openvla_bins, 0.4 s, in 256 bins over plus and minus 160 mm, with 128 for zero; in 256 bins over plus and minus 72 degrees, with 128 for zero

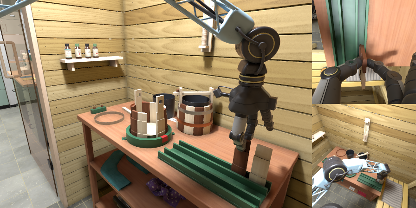R 261 112 553, 7 93 36, 73 -29 61, 6, tips 0 -16 175, 30 118 163, 0 13 177, -30 120 161. Camera 1191, 0 -95 -31

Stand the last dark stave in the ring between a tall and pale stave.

123 98 122 128 125 127 0 128 129 128 128 120 133 128 127 128 128 122 132
